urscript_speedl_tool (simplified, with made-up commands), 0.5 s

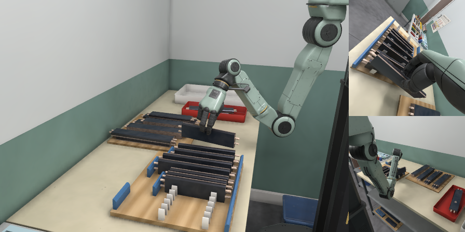R 146 477 1233, -18 98 11, -48 1 -88, 11, tips 20 41 148, 31 71 150, 8 71 150, -13 52 67. Base. Camera 1443, 1 33 94, 100 -2 0

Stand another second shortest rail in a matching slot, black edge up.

speedl(in_tool([0.025, 0.099, -0.006, -0.07, -0.01, -0.37]), a=5)
rq_move(255)
set_thumb([0.000, 0.000, 0.000])
set_index([0.000, 0.000, 0.000])
set_middle([0.000, 0.000, 0.000])
set_ring([0.000, 0.000, 0.000])
set_base([0.000, 0.000, 0.000])
